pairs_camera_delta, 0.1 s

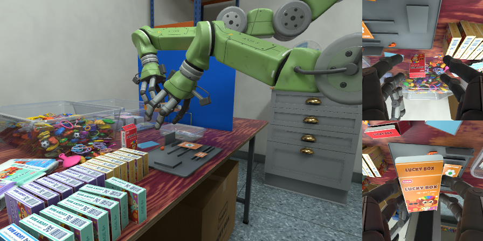R -73 -51 763, 23 96 -12, 48 -1 87, 58, tips 18 -37 147, 18 37 146, -18 36 147, -18 -38 147. L -53 -5 636, -48 75 44, -52 16 -84, 67, tips 19 42 147, 18 -42 147, -18 -41 147, -18 41 146. Base. Camera 269, 1 -98 -20

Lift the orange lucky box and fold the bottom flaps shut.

R: position x=-1 y=+0 z=+0 rotation rx=+0.1 ry=+0.0 rz=+0.1 grip=-14 thumb thumb_x=+0 thumb_y=+2 thumb_z=+0 index index_x=+0 index_y=-5 index_z=+0 middle middle_x=+0 middle_y=-3 middle_z=+0 ring ring_x=+0 ring_y=+5 ring_z=+0 | L: position x=+30 y=-4 z=+12 rotation rx=+6.2 ry=-1.9 rz=+11.9 grip=+1 thumb thumb_x=+0 thumb_y=+0 thumb_z=+0 index index_x=+0 index_y=+0 index_z=+0 middle middle_x=+0 middle_y=+0 middle_z=+0 ring ring_x=+0 ring_y=+0 ring_z=+0 | base forward=+0 left=+0 turn_left=+0.0
